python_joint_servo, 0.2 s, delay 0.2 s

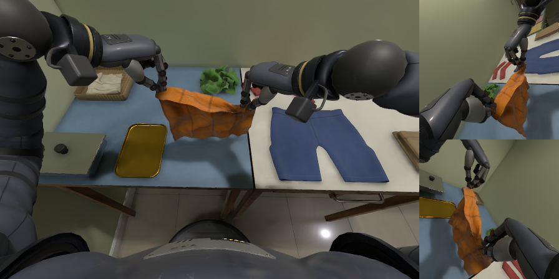R joints 86 61 -71 140 66 -61 44, 420 -94 214, 19 17 -97, 71 65 26, 0, tips 14 37 126, 24 51 126, 5 51 127, -10 43 56, -22 42 51. L joints 55 39 -22 135 71 -94 24, 429 111 261, 18 -18 -97, -68 69 -25, 0, tips 15 -40 125, 23 -48 125, 6 -50 126, -11 -43 56, -22 -42 51. Torso joints 619. Base. Head 0 57. Camera 120 0 517, 54 0 -84, 0 -100 0
right.servo_j([1.495, 1.057, -1.247, 2.452, 1.152, -1.059, 0.772])
right.gripper.move(0.000)
right.move_thumb(0.014, 0.037, 0.126)
right.move_index(0.024, 0.051, 0.126)
right.move_middle(0.005, 0.051, 0.127)
right.move_ring(-0.010, 0.043, 0.056)
right.move_little(-0.022, 0.042, 0.051)
left.servo_j([0.967, 0.676, -0.388, 2.350, 1.245, -1.644, 0.427])
left.gripper.move(0.000)
left.move_thumb(0.015, -0.040, 0.125)
left.move_index(0.023, -0.048, 0.125)
left.move_middle(0.006, -0.050, 0.126)
left.move_ring(-0.011, -0.043, 0.056)
left.move_little(-0.022, -0.042, 0.051)
torso.move(0.619)
base.move(0.000, 0.000, 0.000)
head.move(-0.001, 1.000)

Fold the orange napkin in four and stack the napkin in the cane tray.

right.servo_j([1.480, 1.062, -1.246, 2.480, 1.124, -1.069, 0.802])
right.move_thumb(0.017, 0.058, 0.119)
right.move_index(0.022, 0.043, 0.123)
right.move_middle(0.005, 0.040, 0.122)
right.move_ring(-0.011, 0.042, 0.056)
right.move_little(-0.021, 0.042, 0.051)
left.servo_j([0.965, 0.681, -0.381, 2.371, 1.253, -1.651, 0.443])
left.move_thumb(0.016, -0.052, 0.120)
left.move_index(0.022, -0.044, 0.123)
left.move_middle(0.006, -0.044, 0.123)
left.move_ring(-0.011, -0.044, 0.055)
torso.move(0.617)
